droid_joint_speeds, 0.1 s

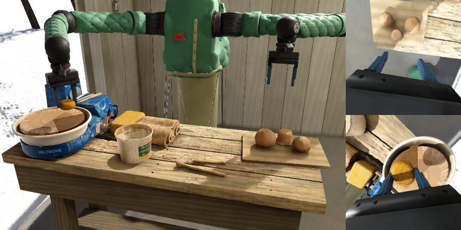R joints 99 35 -102 73 99 -86 -14, 962 -261 201, 0 0 -100, 77 -64 0, 54. L joints 105 83 -98 118 89 -84 31, 651 516 236, 20 -2 -98, -8 -100 0, 79. Torso joints 609. Camera 1944 479 633, -88 -28 -39, -29 96 -3

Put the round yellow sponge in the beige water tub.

[0.00, 0.00, 0.00, 0.00, 0.00, 0.00, 0.00, 0.52, 0.00, 0.02, 0.00, 0.00, 0.00, 0.00, -0.02, 0.28, 0.000]
